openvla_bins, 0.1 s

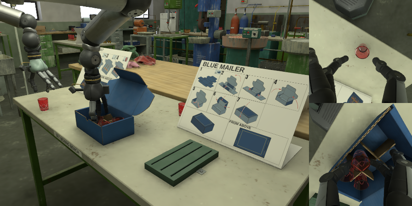R -227 58 963, 1 93 36, 1 -36 93, 38, tips 0 -28 144, 23 78 145, 0 28 146, -23 77 145. L -554 -69 1195, 8 96 27, -92 -3 38, 60, tips 0 40 145, 23 -103 129, 0 -38 146, -23 -103 129. Base. Camera 1220, -1 -94 -33

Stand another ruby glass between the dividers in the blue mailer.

128 126 127 128 128 128 48 128 127 129 128 128 128 128 127 128 128 128 128 128 128 128 128 128 128 122 128 128 128 128 128 128 128 128 128 128 128 128 128 128 128
